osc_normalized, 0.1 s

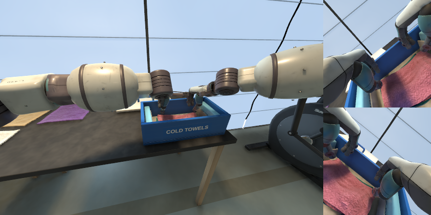R 793 -311 106, 26 -1 -97, 96 13 25, 27, tips 21 35 153, 30 82 155, 5 82 155. L 802 -130 107, 26 0 -97, -95 18 -25, 27, tips 21 -34 153, 30 -82 155, 6 -82 154. Base. Head -11 29. Camera 275 -19 405, 86 -17 -48, -20 -98 0

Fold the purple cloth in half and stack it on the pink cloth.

[-0.024, -0.008, 0.045, 0.002, 0.067, 0.000, 0.51, 0.000, 0.000, 0.000, 0.000, 0.000, 0.000, 0.000, 0.000, 0.000, -0.024, 0.007, 0.051, -0.005, 0.069, 0.004, 0.51, 0.000, 0.000, 0.000, 0.000, 0.000, 0.000, 0.000, 0.000, 0.000, 0.000, 0.000, 0.000, 0.000, 0.000]
